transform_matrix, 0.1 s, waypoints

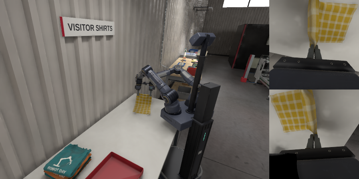R 497 86 144, -7 6 -100, 75 -65 -9, 3. L 586 209 136, -8 6 -100, -75 65 10, 3. Base. Camera -775 1093 889, 79 -48 -39, -51 -86 4
right matrix: 0.656 0.751 -0.071 0.497 0.754 -0.654 0.057 0.086 -0.004 -0.091 -0.996 0.144; gripper: 0.003
left matrix: -0.653 -0.753 -0.077 0.586 -0.757 0.650 0.061 0.209 0.004 0.098 -0.995 0.136; gripper: 0.003
base: 0.000 0.000 0.000

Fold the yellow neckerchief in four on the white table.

right matrix: 0.656 0.752 -0.067 0.513 0.755 -0.653 0.058 0.066 0.000 -0.089 -0.996 0.112; gripper: 0.006
left matrix: -0.653 -0.755 -0.064 0.602 -0.758 0.650 0.061 0.190 -0.005 0.089 -0.996 0.104
base: 0.000 0.000 -0.001
